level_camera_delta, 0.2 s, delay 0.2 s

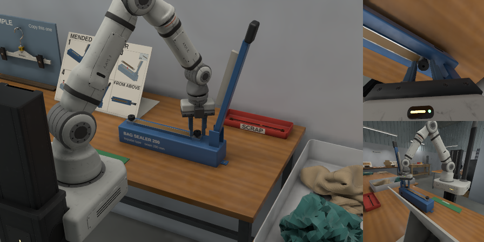R 43 904 1521, -1 100 -1, 99 1 13, 32. Base. Camera 1803, -1 49 87, 100 1 0

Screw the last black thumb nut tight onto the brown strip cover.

R500500500501384501500 B500500500
